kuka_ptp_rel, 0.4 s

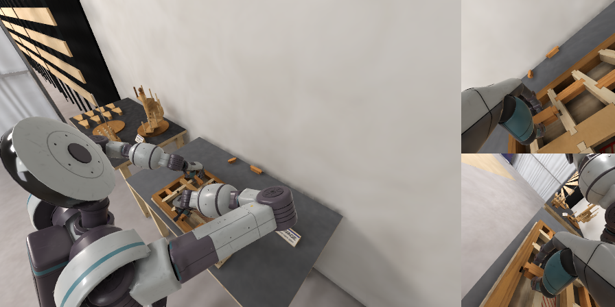R joints 114 22 -120 128 40 -36 38, 422 143 868, 14 1 -99, 0 100 1, 19, tips 21 38 153, 34 77 155, 10 77 154. L joints 88 67 -87 123 33 -66 67, 636 303 872, 0 12 -99, -100 -1 0, 19, tips 22 -38 152, 33 -77 154, 10 -77 154. Torso joints 480. Base. Camera 135 -567 1848, 53 57 -63, 69 -72 -6

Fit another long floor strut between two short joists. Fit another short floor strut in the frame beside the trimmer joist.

R: PTP_REL {A1 -1.00, A2 0.04, A3 -0.43, A4 -0.21, A5 -1.59, A6 0.26, A7 0.99}
R: GRIP(3.6)
L: PTP_REL {A1 -1.07, A2 -0.48, A3 -0.31, A4 -0.47, A5 -1.56, A6 0.79, A7 1.06}
L: GRIP(3.6)
